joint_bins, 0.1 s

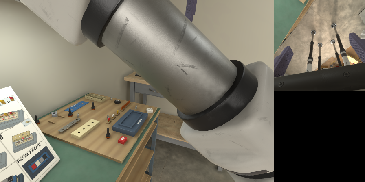R joints -61 123 48 103 44 115 114, 554 -37 478, 0 0 -100, 0 -100 0, 110. Torso joints 680. Base. Camera 229 235 450, 81 -47 -36, -49 -87 5

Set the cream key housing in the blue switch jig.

128 128 128 128 128 128 128 255 128 132 120 131
